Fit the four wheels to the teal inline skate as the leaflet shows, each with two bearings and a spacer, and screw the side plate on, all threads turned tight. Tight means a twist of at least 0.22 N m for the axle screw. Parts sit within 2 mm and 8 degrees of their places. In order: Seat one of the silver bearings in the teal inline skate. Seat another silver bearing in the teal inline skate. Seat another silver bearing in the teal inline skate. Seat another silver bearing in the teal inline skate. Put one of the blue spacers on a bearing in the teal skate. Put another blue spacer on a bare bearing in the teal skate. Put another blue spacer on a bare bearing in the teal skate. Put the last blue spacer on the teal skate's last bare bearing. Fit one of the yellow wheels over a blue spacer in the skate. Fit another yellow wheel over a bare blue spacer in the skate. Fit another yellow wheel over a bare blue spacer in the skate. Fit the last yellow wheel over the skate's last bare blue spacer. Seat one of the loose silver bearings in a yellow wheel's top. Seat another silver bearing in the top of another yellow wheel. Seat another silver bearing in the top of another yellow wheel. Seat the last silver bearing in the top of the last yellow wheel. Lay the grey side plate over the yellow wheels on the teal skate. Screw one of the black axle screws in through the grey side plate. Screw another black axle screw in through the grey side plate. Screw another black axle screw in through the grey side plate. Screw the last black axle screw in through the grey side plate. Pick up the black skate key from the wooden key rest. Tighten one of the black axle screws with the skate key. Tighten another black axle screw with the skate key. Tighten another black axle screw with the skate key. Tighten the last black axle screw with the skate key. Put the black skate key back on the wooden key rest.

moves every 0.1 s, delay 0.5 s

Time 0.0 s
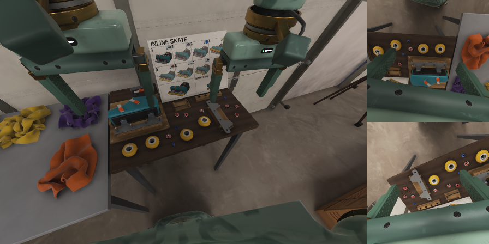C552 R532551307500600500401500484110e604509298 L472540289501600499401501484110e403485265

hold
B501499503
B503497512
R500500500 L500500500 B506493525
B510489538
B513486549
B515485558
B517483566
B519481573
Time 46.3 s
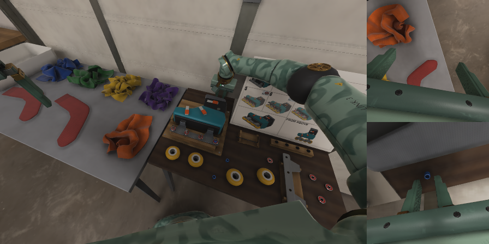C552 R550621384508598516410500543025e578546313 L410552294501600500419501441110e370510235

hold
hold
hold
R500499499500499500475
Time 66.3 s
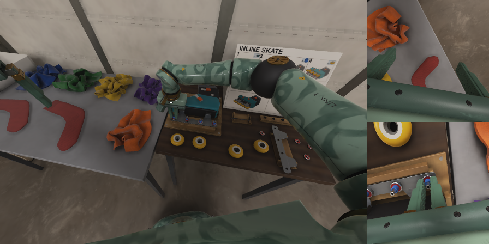C552 R489616344500600500402500519016e554543315 L410552294501600500419501441110e370510236

R501494497
R501485493
R503483480
R507490463e521496501
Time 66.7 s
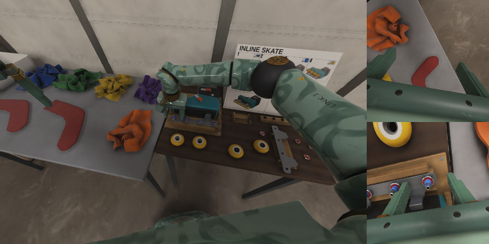C552 R489616344500600500402500519068e554543315 L410552294501600500419501441110e370510236

R509500452e522503500
R509506450e518506500
R507512460
R505519478
R502517491
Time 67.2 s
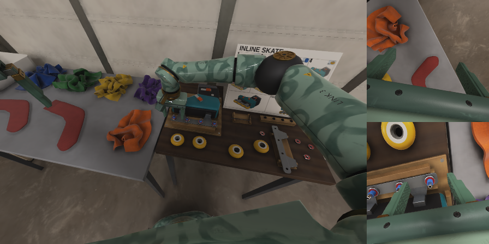C552 R490612340500600500402500519068e557540315 L410552294501600500419501441110e370510236

R501509497
R500502499
hold
hold
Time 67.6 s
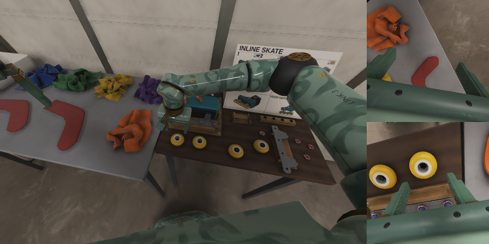C552 R493613321500600501402499519068e564542315 L410552294501600500419501441110e370510236

R500507499
R501515498
R501517498
R500515499
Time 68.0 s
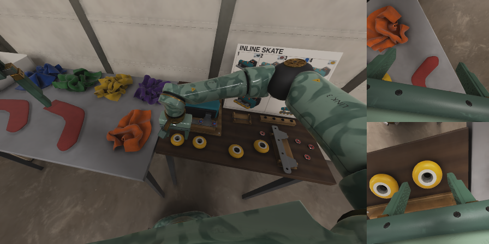C552 R494618319500600500402500519068e565545315 L410552294501600500419501441110e370510236

R500509499501501500500
hold
R500499499500500500500
hold
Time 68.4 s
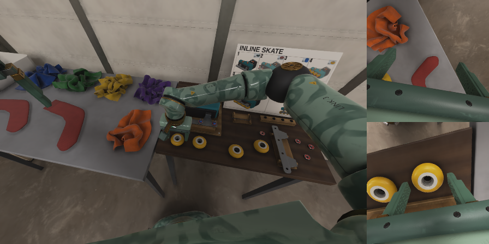C552 R494622319500600500402500519068e564546315 L410552294501600500419501441110e370510236

hold
R500500500500500500460
R500500500500500500460
R500500499500500500460
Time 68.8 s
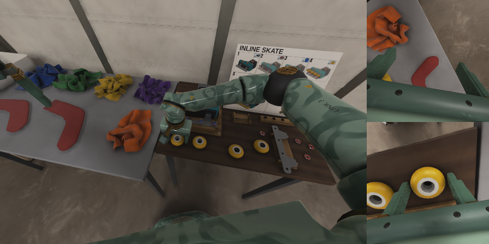C552 R494625318500600500402500520068e564549314 L410552294501600500419501441110e370510236

R500500499500500500490
R500497500500500500490
R500485501500500500490
R499471504
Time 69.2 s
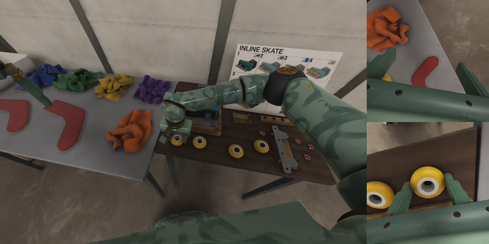C552 R494625319500600500402500519059e564549314 L410552294501600500419501441110e370510236

R497462518
R494461533
R492469546
R491479550
R493493539
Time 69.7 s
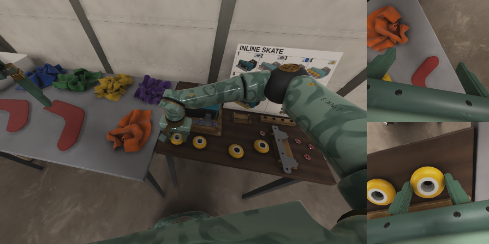C552 R494621319500600500402500519059e564547315 L410552294501600500419501441110e370510235

R496504525
R499506511
R500503503
R500500500
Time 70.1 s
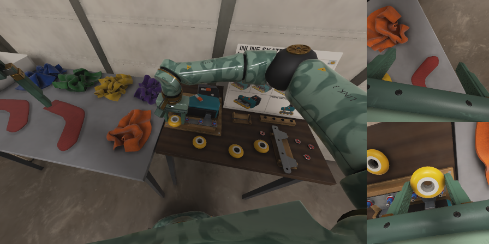C552 R491607334501600499402501519059e561538316 L410552294501600500419501441110e370510235

hold
R500501500
R500507500
R500514500
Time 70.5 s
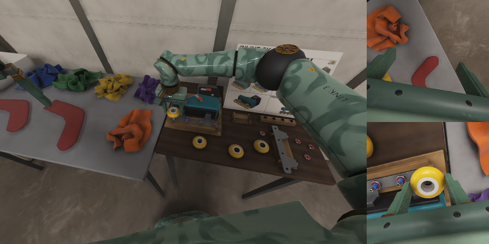C552 R489607343500600500402500519059e555537315 L410552294501600500419501441110e370509235

R500516500
R501514500
R501511500
R500508499
R500505499
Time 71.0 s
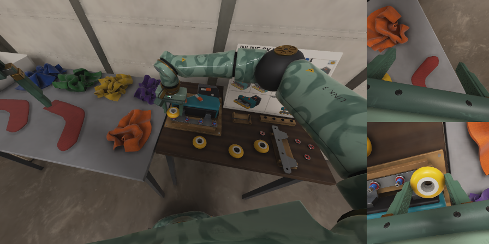C552 R489609344500600500402500519059e555538315 L410552294501600500419501441110e370510235

Re501505499
hold
hold
R500500499500500500510
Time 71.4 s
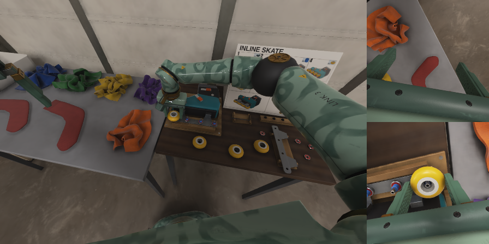C552 R489615344500600500402500519059e554542315 L410552294501600500419501441110e370510235

R500500499500500500509
hold
hold
R500497500
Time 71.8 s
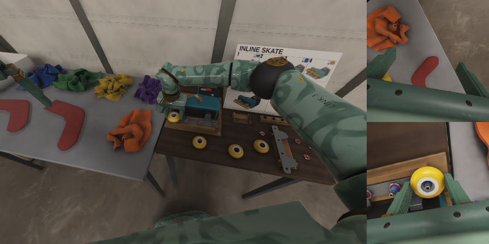C552 R489616344500600500402500519059e554544315 L410552294501600500419501441110e370510236

R501484499
R503471496
R515470484
R529480470
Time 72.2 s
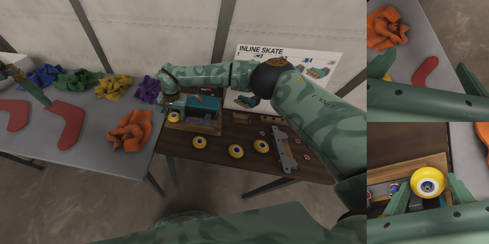C552 R489617344500600500402500519068e554544315 L410552294501600500419501441110e370510236

R539497461
R543512457
R544520456
R541521458
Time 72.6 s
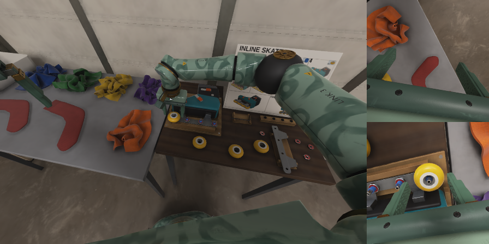C552 R490609342500600500402500519068e555540315 L410552294501600500419501441110e370510236

R531521469
R518521481
R508514491
hold
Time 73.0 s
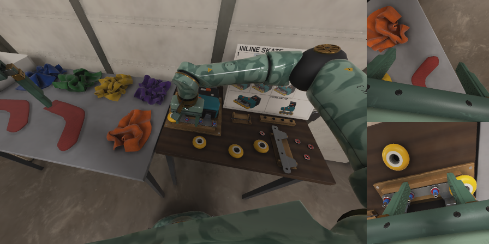C552 R506609327500600501402500519068e574537315 L410552294501600500419501441110e370510236

hold
hold
R501507501e500508499
R501515501
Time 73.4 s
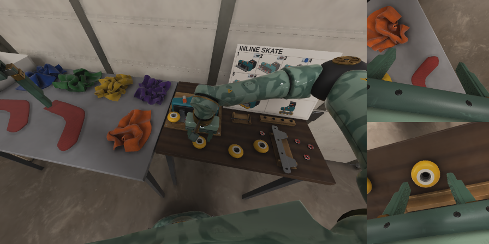C552 R517617315500600500402500519068e587541311 L410552294501600500419501441110e369510236

R501517500
R500514500
R500509500
hold
R501500499
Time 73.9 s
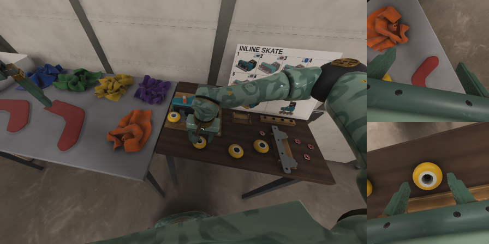C552 R518619315500600500402500519068e588543311 L410552294501600500419501441110e370510236

hold
hold
hold
R500500500500500500460
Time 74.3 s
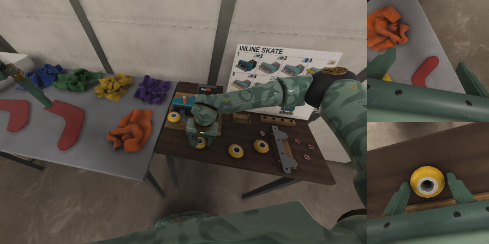C552 R518625316500600500402500519068e587547310 L410552294501600500419501441110e370510236

R500500500500500500460
R500499499500500500460
R500499499500500500490
R501491500500500500490
R502477502500500500490
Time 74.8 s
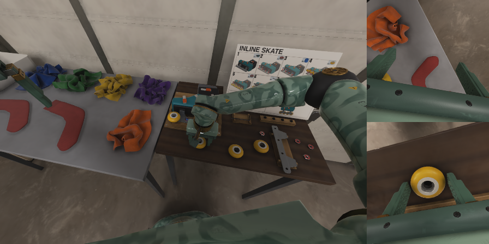C552 R518625315500600500402500519068e587547310 L410552294501600500419501441110e370510236

R509466511
R521462523
R531464533
R536467539
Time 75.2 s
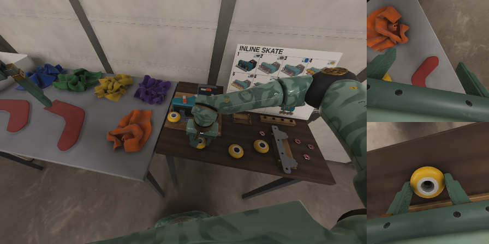C552 R518625315500600500402500519058e587547310 L410552294501600500419501441110e370510236

R530482533
R519503521
R509513510
R504508503
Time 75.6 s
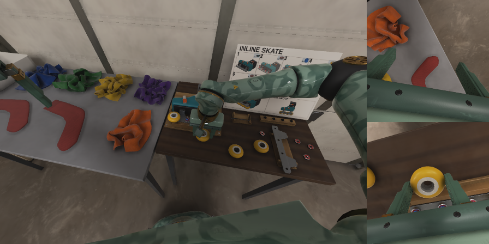C552 R522613320500600500402500519058e592539309 L410552294501600500419501441110e370510236

R501501500
hold
hold
hold
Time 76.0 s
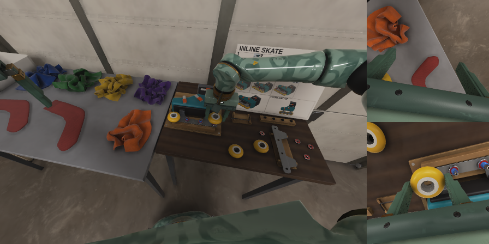C552 R534606334500600500402500519058e599534306 L410552294501600500419501441110e370510236

R500500500
R501501501
R501507501
R500514500
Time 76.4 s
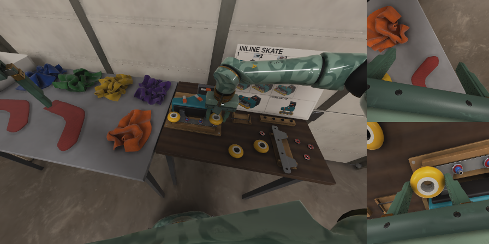C552 R535608335500600500402500519058e600535306 L410552294501600500419501441110e370510236

R500515500
R500512500
R500510500
R500508499
R501504499
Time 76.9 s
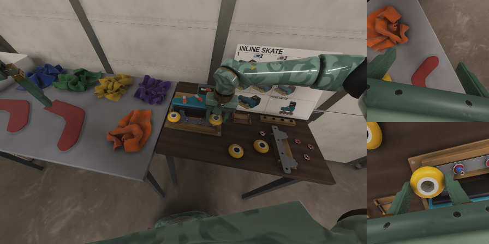C552 R535610335500600500402500519058e599535306 L410552294501600500419501441110e370510236

hold
hold
hold
R500500500500500500510
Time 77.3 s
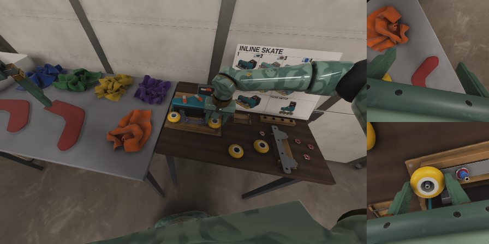C552 R535616335500600500402500519058e599539306 L410552294501600500419501441110e370510236

hold
hold
R500500499
R500492499
R500479499
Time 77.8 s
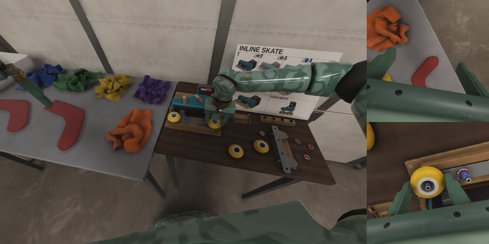C552 R535616335500600500402500519058e599539306 L410552294501600500419501441110e370510236

R505471491500496500500
R515472476500489500500
R524485463499482500500
R529504455499477500500
R531517452499475500500
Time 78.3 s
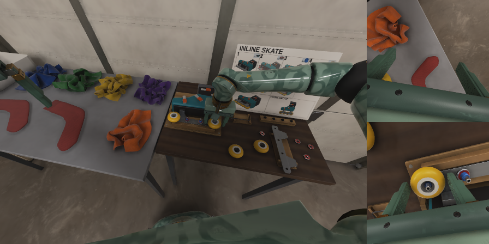C552 R535615335500600500402500519068e599539306 L410552294501600500419501441110e370510236

R530521453499476500500
R525521461499481500500
R516521475500489499500
R509517487
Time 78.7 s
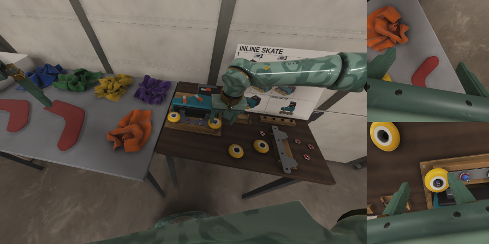C552 R541605327500600501400500505068e607533301 L410552294501600500419501441110e370510236

R503508495499499500500
hold
hold
hold
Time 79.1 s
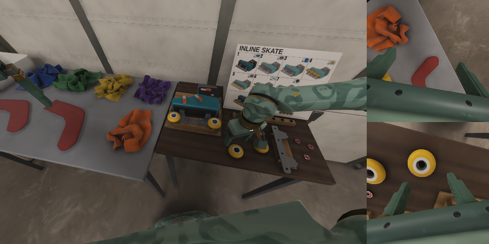C552 R553613308499600500404499472068e620535289 L410552294501600500419501441110e369510236

R501507501
R501514502
R501517501
R500515500
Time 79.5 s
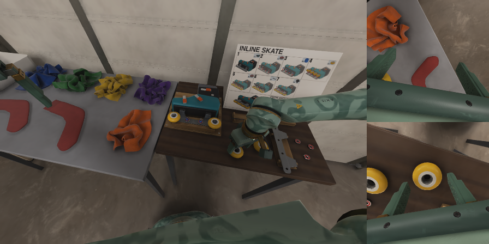C552 R555618305500600500405499468068e621537287 L410552294501600500419501441110e370510236

R500508499
R500503499
hold
hold
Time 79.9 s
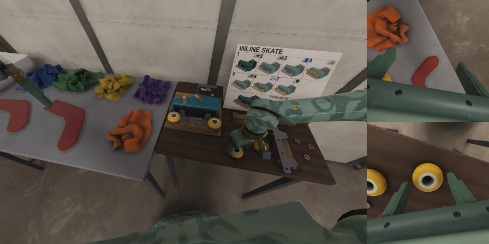C552 R555621306500600500405500468068e621538288 L410552294501600500419501441110e370510236

R500499500501500499460
R500499500501500499460
R500499499500500500460
R500500500500500500490
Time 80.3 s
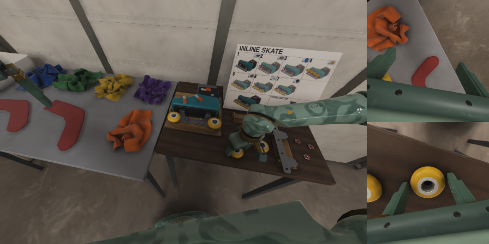C552 R555625305500600500405499468068e620540289 L410552294501600500419501441110e370510236

R500497500500500500490
R498482501500500500490
R493466504500499501500
R477462516500496500500
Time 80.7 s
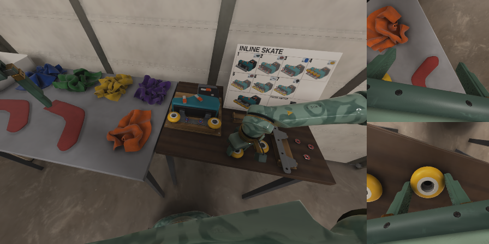C552 R555625305500600500405501468058e620540289 L410552294501600500419501441110e370510236

R460467528499493500500
R447475538499491499500
R443482541500490500500
R443487541501490501500
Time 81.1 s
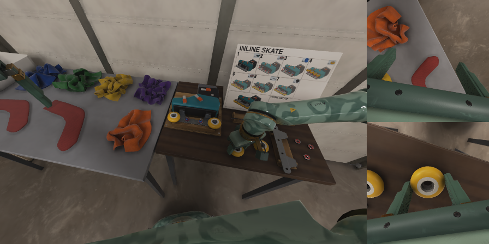C552 R555620306500600500405500468058e620539289 L410552294501600500419501441110e370510235

R443488541501490501500
R442488541501490500500
R445490539501491501500
R461504528501494501500
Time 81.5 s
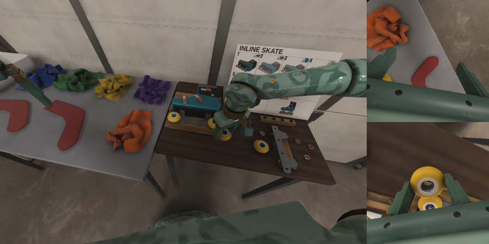C552 R537608318501600499409501458058e608533300 L410552294501600500419500441110e370510235

R480517515
R493516506501499500500
R499506502501499500500
R501501501
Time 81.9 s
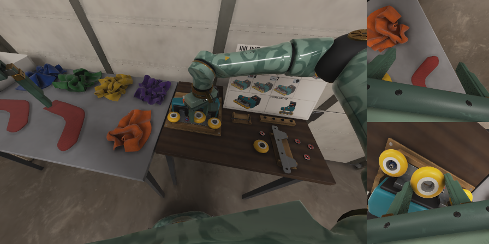C552 R513603335501600499416500445058e583530312 L410552294501600500419500441110e370510236

hold
R501501500
R501508499
R500515499
